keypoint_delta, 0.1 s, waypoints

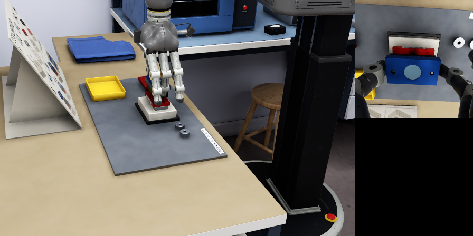R -37 515 1176, 0 100 0, 34 0 -94, 78, tips 0 -54 176, 30 97 175, 0 47 178, -30 99 175. Camera 1458, 2 47 88, 100 -3 0

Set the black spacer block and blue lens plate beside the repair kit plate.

R500481500504501486496500513t500515499i500498501m500478497r500500500
